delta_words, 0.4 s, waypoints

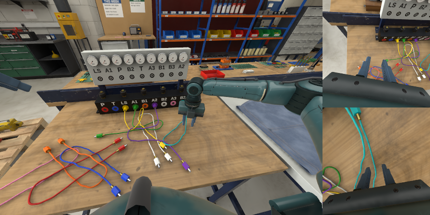R 138 411 377, 2 100 -1, 98 -2 -21, 32. L -424 153 286, 7 83 55, 99 0 -12, 32. Base. Camera 454, 0 63 77, 100 0 0

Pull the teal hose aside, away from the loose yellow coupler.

R left 6 down 33 away 1 tipaway 0 L right 0 B500500500
